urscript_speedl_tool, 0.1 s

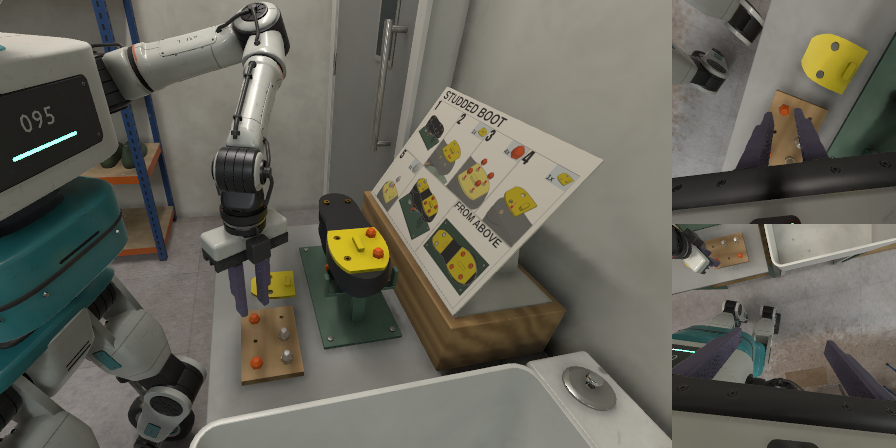R -293 89 194, 0 100 0, -12 0 -99, 128. L -121 475 464, 0 100 0, 73 0 68, 32. Base. Camera 536, 3 54 84, 100 -6 0

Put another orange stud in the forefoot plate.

speedl(in_tool([0.000, 0.000, 0.000, 0.00, 0.00, 0.00]), a=5) # right
rq_move(0) # right
speedl(in_tool([0.003, 0.008, 0.085, 0.00, 0.00, 0.00]), a=5) # left
rq_move(191) # left
set_base([0.000, 0.000, 0.00])
